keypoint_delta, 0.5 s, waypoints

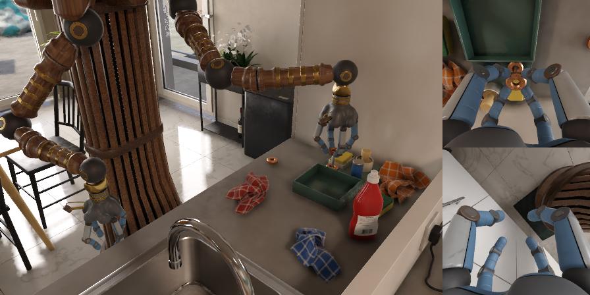R -420 907 1012, 0 100 0, 60 0 80, 70, tips 0 -45 179, 45 0 179, 0 45 179, -45 0 179. L 388 666 1186, 0 100 0, -100 0 -3, 37, tips 0 28 178, 29 0 178, 0 -28 178, -28 0 178. Base. Camera 1686, -1 48 88, 100 3 0

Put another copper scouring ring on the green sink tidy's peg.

R501500500496500496501500503t500500500i500500500m500500500r500500500 L499511498516501501486501500t500493497i490499496m500510496r511501495 B500500500
